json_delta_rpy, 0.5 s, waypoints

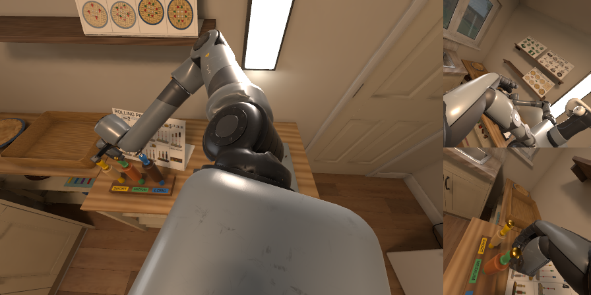R 579 -266 293, -1 1 -100, 99 -13 -1, 19, tips 16 29 123, 25 65 124, 6 63 124, -13 40 63. L 168 294 835, -27 -93 -24, -96 28 -1, 96, tips 17 13 122, 29 -106 123, 6 -107 125, -18 -107 121. Base. Head -71 54. Camera 73 -70 834, 19 -56 -81, -95 -32 0

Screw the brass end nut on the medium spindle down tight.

{"right": {"position": {"x": 0.3, "y": 1.1, "z": -0.1}, "rotation": {"roll": -0.7, "pitch": -0.4, "yaw": -55.8}, "grip": 0.04, "thumb": {"thumb_x": 3.7, "thumb_y": 24.4, "thumb_z": -8.1}, "index": {"index_x": -1.0, "index_y": -13.2, "index_z": -3.9}, "middle": {"middle_x": 0.0, "middle_y": -10.1, "middle_z": -3.7}, "ring": {"ring_x": -0.1, "ring_y": 1.0, "ring_z": -4.9}}, "left": {"position": {"x": 0.2, "y": 0.6, "z": 0.0}, "rotation": {"roll": -0.1, "pitch": 0.0, "yaw": 0.0}, "thumb": {"thumb_x": 0.0, "thumb_y": -0.1, "thumb_z": 0.0}}, "head": {"pan": 0.1, "tilt": -0.1}}
